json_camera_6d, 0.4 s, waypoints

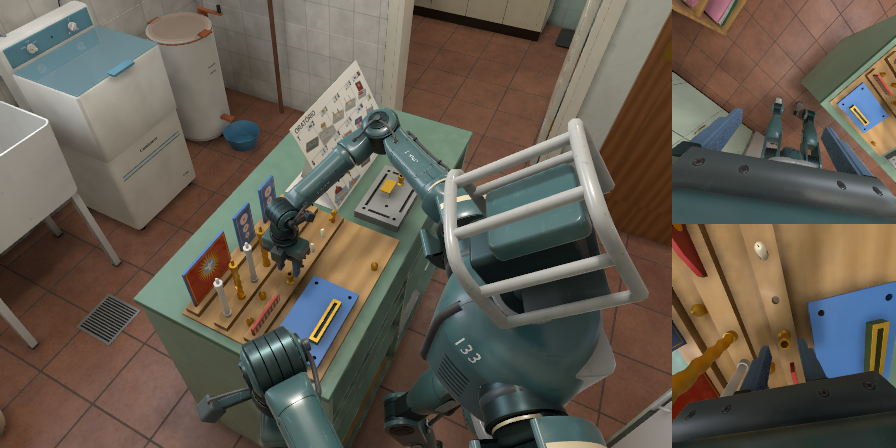R -122 116 1263, 0 66 75, 88 35 -32, 37. L -68 289 690, 1 66 75, -5 -75 66, 110. Base. Camera 1108, -1 -66 -75
{"right": {"position": [-0.122, 0.116, 1.263], "rotation": [0.471, -0.660, 0.585, 0.882, 0.350, -0.316], "gripper": 0.037}, "left": {"position": [-0.068, 0.289, 0.690], "rotation": [-0.998, 0.045, -0.032, -0.055, -0.746, 0.663], "gripper": 0.110}, "base": [0.000, 0.000, 0.000]}

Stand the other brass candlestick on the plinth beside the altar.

{"right": {"position": [-0.121, 0.137, 1.287], "rotation": [0.463, -0.664, 0.587, 0.886, 0.344, -0.310], "gripper": 0.037}, "left": {"position": [-0.068, 0.289, 0.690], "rotation": [-0.998, 0.045, -0.032, -0.055, -0.746, 0.663], "gripper": 0.110}, "base": [0.000, 0.000, 0.000]}
